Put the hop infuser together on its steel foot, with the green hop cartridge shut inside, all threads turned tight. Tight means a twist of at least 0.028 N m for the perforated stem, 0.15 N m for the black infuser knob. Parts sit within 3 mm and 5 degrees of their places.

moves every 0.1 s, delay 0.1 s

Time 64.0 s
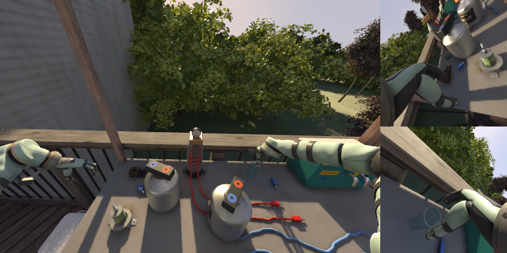C532 R593636376500600500535500594077t513495604i520584605m505584606e613556295 L389619334501600500420500440054t513494605i520428606m505428605e376586251

R501499499 L500499499
hold
L500499499
R500498499
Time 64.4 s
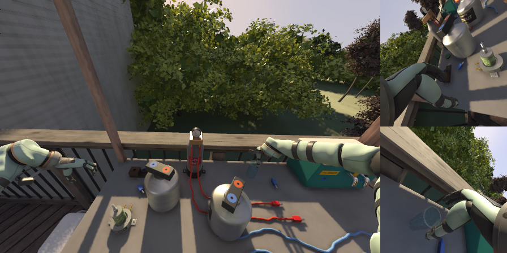C532 R593636376500600500535500594077t513495604i520584605m505584606e613556295 L389619334501600500420500440054t513494605i520428606m505428605e376586251

L500499499
R500499499
R500504499
R500509499t500503500i500497500m500498500
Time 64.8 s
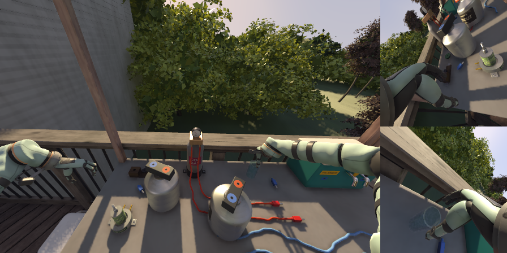C532 R593637376500600500535500594077t513495604i520584605m505584606e613557295 L389620334501600500420500440054t513494605i520428606m505428605e376586251

R501516500t500506500i500494500m500492500
R501521500m500491500
R500519499t500505500i500495500m500496500
R500512499t500507500i500493500m500494500
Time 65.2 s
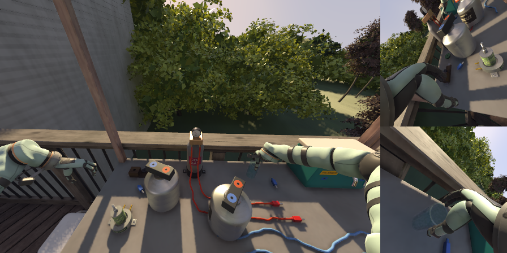C532 R593645377500600500535500594064t513501604i520578605m505576606e611561297 L389620334501600500420500440054t513494605i520428606m505428605e376586251

R500505499t500511500i500488500m500490500
Rt500512500i500488500m500488500
R500499498t500508500i500496500m500497499
Rt501520498i499493500m500493498
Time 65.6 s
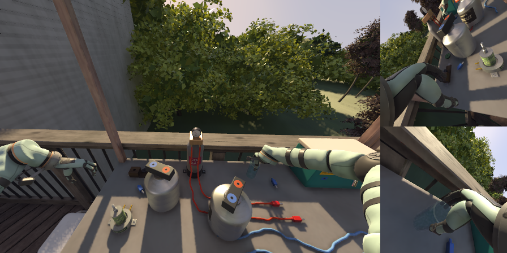C532 R593647377500600500535500594048t513508605i520569605m505569606e611563297 L389620334501600500420500440054t513494605i520428606m505428605e376586251

Rt502533492i499487498m499487496
Rt503533492i499484498m499485496
Rt503534490i498481496m500482495
hold
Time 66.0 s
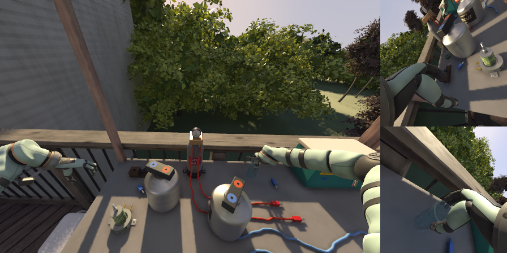C532 R593647377500600500535500594046t513511605i520569605m505569605e611563297 L389620334501600500420500440054t513494605i520428606m505428605e376586251

hold
Ri498481497
hold
hold
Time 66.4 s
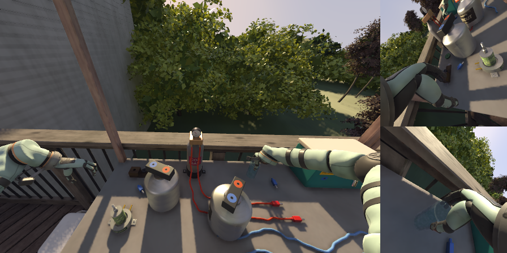C532 R593647377500600500535500594046t513511605i520569605m505569605e611563297 L389620334501600500420500440054t513494605i520428606m505428605e376586251

R500493499
R500487499500499500500
R499476499500498500500
R498465498500498500500
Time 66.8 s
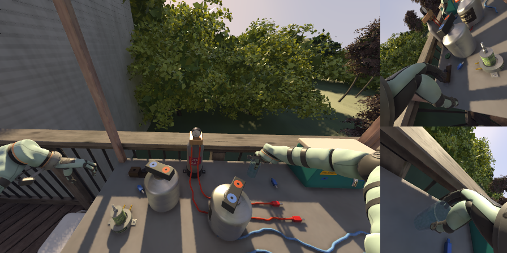C532 R593642376500600500534500594046t513511605i520569605m505569605e612559296 L389620334501600499420500440054t513494605i520428606m505428605e376586251

R497455497500497500500
R494449495500496500500
R489447493500495500500
R483449491500495500500
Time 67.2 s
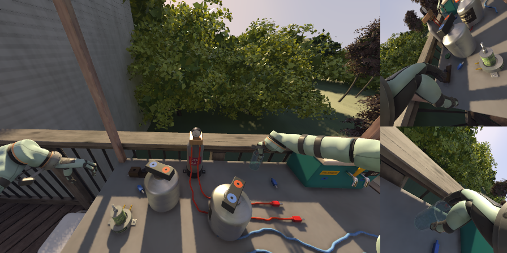C532 R590621375500600500529500596046t513511605i520569605m505569605e616549291 L389620334501600500420500440054t513494605i520428606m505428605e376586251

R475453487500494500500
R468459484500494500500
R462470480499494500500
R457479477499494500500e495489503
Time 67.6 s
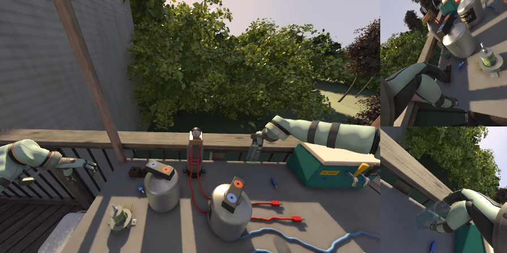C532 R577605368500600500520499598046t513511605i520569605m505569605e617542287 L389620334501600500420500440054t513494605i520428606m505428605e376586251

R454484476500495501500
R452487475500495501500
R452489475499495500500
R452489475499496500500
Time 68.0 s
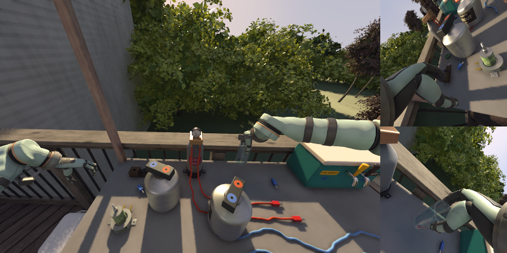C532 R557599358500600500513500599046t513511605i520569605m506569605e613539291 L389619334501600500420500440054t513494605i520428606m505428605e376586251

R452488476500496500500
R453488477500495500500
R453488477499495501500
R452488477499495501500
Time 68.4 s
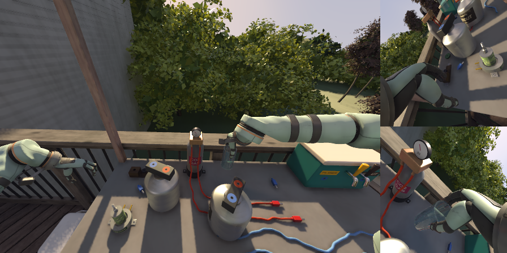C532 R536594348500600500506500600046t513511605i520569605m506569605e605537300 L389620334501600500420500440054t513494605i520428606m505428605e376586251

R452489478500495500500
R452489479500496500500
R452488480500496501500
R451488481500495501500
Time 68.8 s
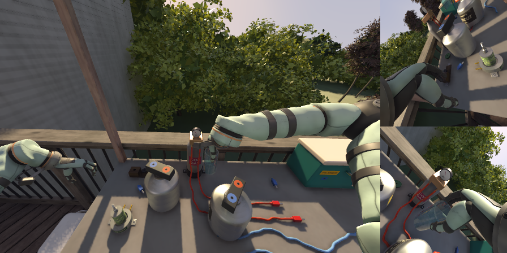C532 R515590339500600500499500600046t513511605i520569605m506569605e589534310 L389620334501600500420500440054t513494605i520428606m505428605e376586251

R451488481500495500500
R452488481500495500500
R452488482500495501500
R451489484500496501500 L501498499
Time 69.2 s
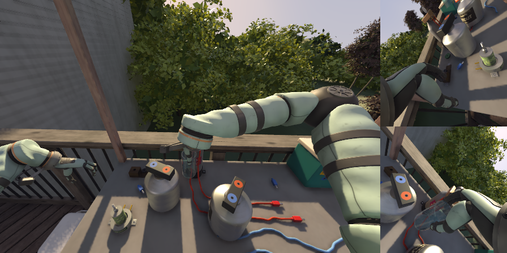C532 R493585331500600500492500600046t513511605i520569605m506569605e569530316 L389620334501600500420500440054t513494605i520428606m505428605e377586251

R451489484500496500500
R451488485500495501500
R451488486500495501500
R452488486500495501500
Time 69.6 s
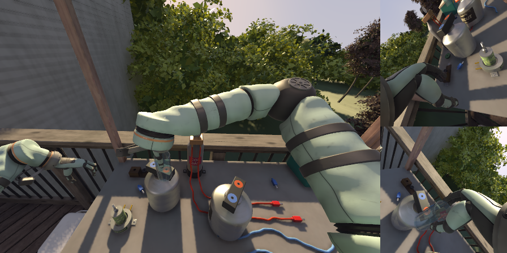C532 R471581324501600500486500599046t513511605i520569605m506569605e547526315 L389620334501600500420500440054t513494605i520428606m505428605e377586251

R452488486500495501500e455501492
R451488486500495501500e454503489
R451489487501496501500e455502485
R451491487501496501500e455504482
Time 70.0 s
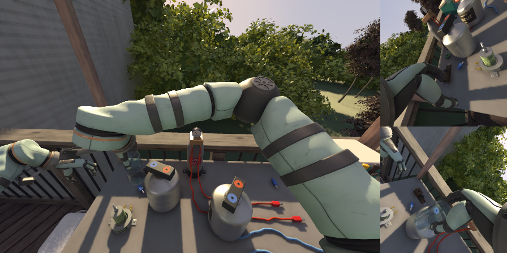C532 R448577318501600500479501598046t513511605i520569605m506569605e527526310 L389620334501600500420500440054t513494605i520428606m505428605e377586251

R451498487500494501500
R454509488500494501500
R466525491501494502500
R479540495501493502500
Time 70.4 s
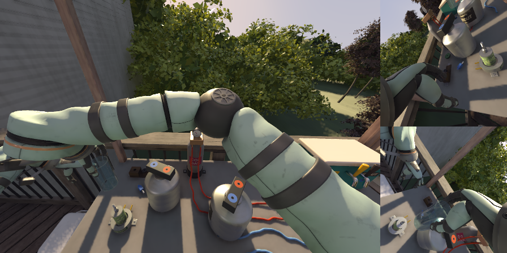C532 R430580314501600499472501596046t513511605i520569605m506569605e513529303 L389620334501600500420500440054t513494605i520428606m505428605e377586251

R491548499500494501500
R499550500500495501500
R503546500500496501500
R503541500501497501500
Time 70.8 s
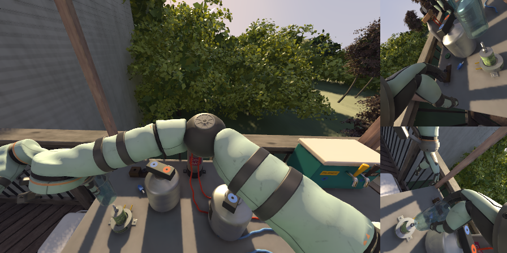C532 R426604312501600500464501593046t513511605i520569605m506569605e508545304 L389620334501600500420500440054t513494605i520428606m505428605e377586251

R502535499
R501530499
R501520499
R502511500
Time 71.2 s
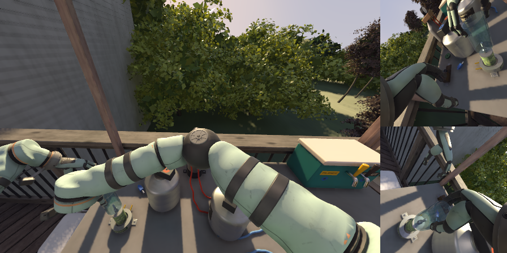C532 R426617313500600500462500593046t513511605i520569605m506569605e507553304 L389620334501600500420500440054t513494605i520428606m505428605e377586251

R502505499
R502501499
hold
hold
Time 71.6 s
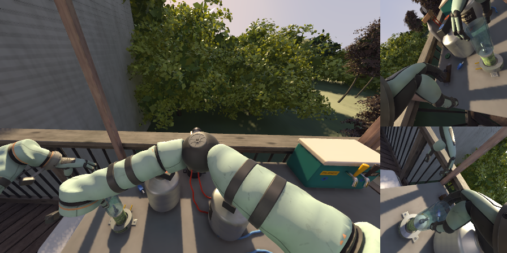C532 R426619313500600500462500593046t513511605i520569605m506569605e506554304 L389620334501600500420500440054t513494605i520428606m505428605e377586251

hold
hold
hold
hold
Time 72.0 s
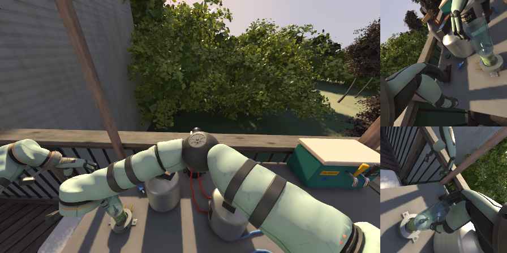C532 R426619313500600500462500593046t513511605i520569605m506569605e506554304 L389620334501600500420500440054t513494605i520428606m505428605e377586251

R501499499
hold
hold
hold
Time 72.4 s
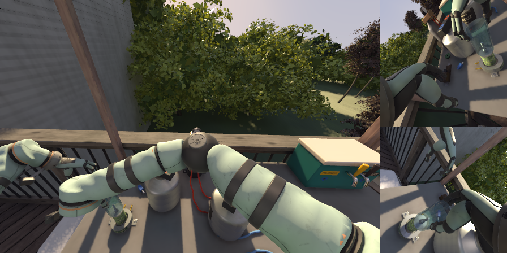C532 R426619313500600500462500593046t513511605i520569605m506569605e506554304 L389620334501600500420500440054t513494605i520428606m505428605e377586251

hold
hold
R503498499
hold
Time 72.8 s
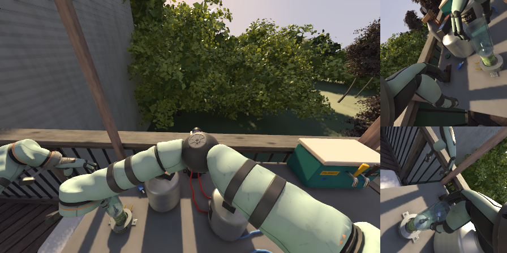C532 R426619313500600500462500593046t513511605i520569605m506569605e507554304 L389620334501600500420500440054t513494605i520428606m505428605e377586251

hold
hold
R502502500499500500500
R503506500498500501500
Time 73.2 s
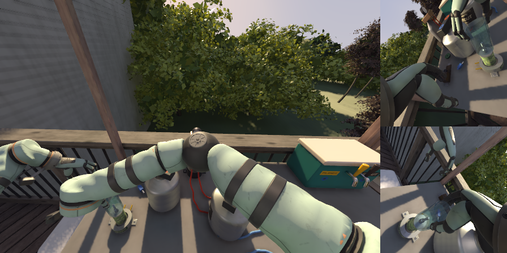C532 R427620313500600500462500593046t513511605i520569605m506569605e507554304 L389620334501600500420500440054t513494605i520428606m505428605e377586251

R503509500
R502512500
R501518499
R501524498
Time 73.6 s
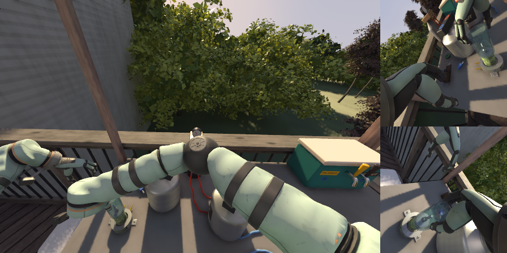C532 R427627313499600498462501593046t513511605i520569605m506569605e507559304 L389620334501600500420500440054t513494605i520428606m505428605e377586251

R502525499
R502524499
R502517500
R501509499
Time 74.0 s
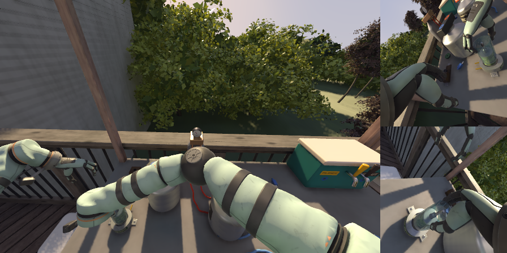C532 R427637313499600499462501593046t513511605i520569605m506569605e506566303 L389620334501600500420500440054t513494605i520428606m505428605e377586251

R501504499
hold
hold
hold
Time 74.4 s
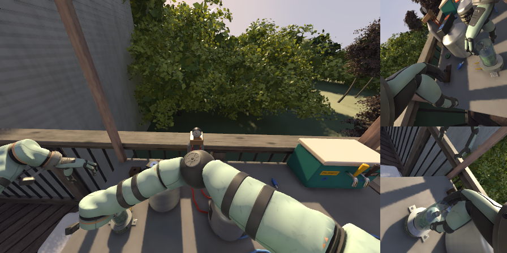C532 R427639313499600499462501593046t513511605i520569605m506569605e505567302 L389620334501600500420500440054t513494605i520428606m505428605e377586251

hold
hold
hold
R501499499t503534490m499483496
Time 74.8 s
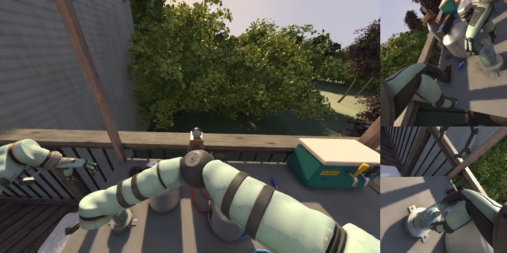C532 R427639313499600499462501593046t513511605i520569605m506569605e506567302 L389620334501600500420500440054t513494605i520428606m505428605e377586251

R500500499501500501500
R500501499
R501501499500499500500
R502499499500495500500
